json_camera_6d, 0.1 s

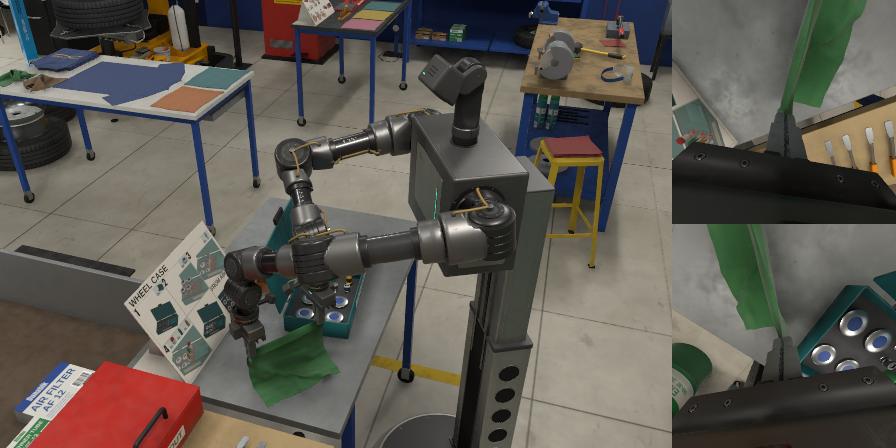R -48 267 1788, 2 84 54, -55 -44 70, 2. L -227 341 1693, 2 84 55, 55 45 -70, 3. Base. Camera 2168, -2 -84 -54
{"right": {"position": [-0.048, 0.267, 1.788], "rotation": [-0.832, 0.312, -0.458, -0.554, -0.445, 0.704], "gripper": 0.002}, "left": {"position": [-0.227, 0.341, 1.693], "rotation": [0.832, -0.319, 0.454, 0.554, 0.445, -0.703], "gripper": 0.003}, "base": [0.000, 0.000, 0.000]}

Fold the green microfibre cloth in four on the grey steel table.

{"right": {"position": [-0.058, 0.273, 1.811], "rotation": [-0.833, 0.310, -0.457, -0.553, -0.445, 0.704], "gripper": 0.000}, "left": {"position": [-0.237, 0.348, 1.716], "rotation": [0.833, -0.315, 0.455, 0.553, 0.447, -0.703], "gripper": 0.003}, "base": [0.000, 0.000, 0.000]}
